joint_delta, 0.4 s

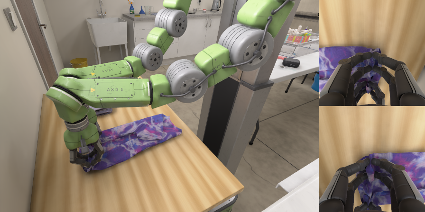R joints -17 21 15 58 142 115 -22, 557 -51 16, 0 0 -100, -100 -2 0, 0, tips 18 -9 144, 18 5 142, -18 9 143, -18 -8 143. L joints -15 15 33 46 39 -116 -126, 567 70 41, 0 0 -100, 100 2 0, 0, tips 18 8 144, 18 -7 143, -18 -7 143, -18 9 144. Torso joints 768. Base. Camera 525 508 518, -36 -74 -57, -90 43 1

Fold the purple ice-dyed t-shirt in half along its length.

R499494507507493512495500t500521488i500474484m500470482r500529482 Lt500478488i500530481m500530481r500469481 B500500500
